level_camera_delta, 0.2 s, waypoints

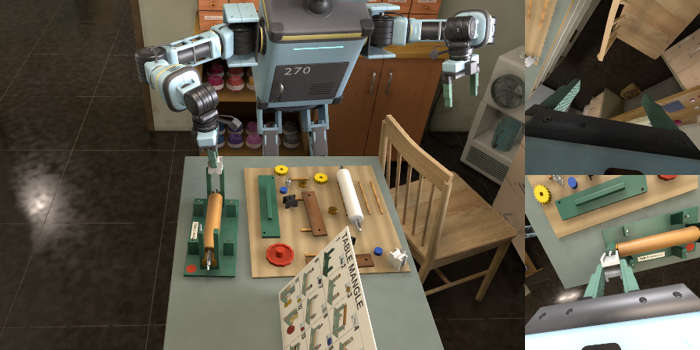R -107 934 1147, 14 99 0, 0 0 -100, 27. L 641 817 1342, 20 94 -28, 82 -1 57, 110. Base. Camera 1128, 2 65 76, 100 -4 0

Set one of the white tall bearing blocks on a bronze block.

R500502500500500500473 L500500500 B500500500
